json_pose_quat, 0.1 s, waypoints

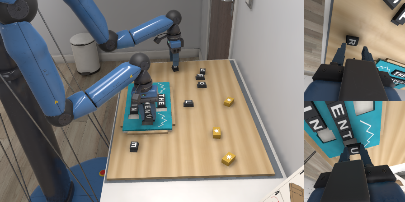R 382 -56 849, 8 -12 -99, 99 -8 9, 33. L 505 371 848, 0 -1 -100, 20 -98 1, 49. Base. Camera 443 -947 1590, -4 80 -60, 100 1 -6
{"right": {"position": [0.382, -0.056, 0.849], "rotation": [0.073, 0.734, 0.676, -0.013], "gripper": 0.033}, "left": {"position": [0.505, 0.371, 0.848], "rotation": [0.005, 0.995, 0.100, -0.001], "gripper": 0.049}, "base": [0.000, 0.000, 0.000]}

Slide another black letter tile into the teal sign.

{"right": {"position": [0.377, -0.053, 0.845], "rotation": [0.070, 0.711, 0.699, -0.017], "gripper": 0.024}, "left": {"position": [0.509, 0.382, 0.844], "rotation": [-0.001, 0.997, 0.083, 0.001]}, "base": [0.000, 0.000, 0.001]}
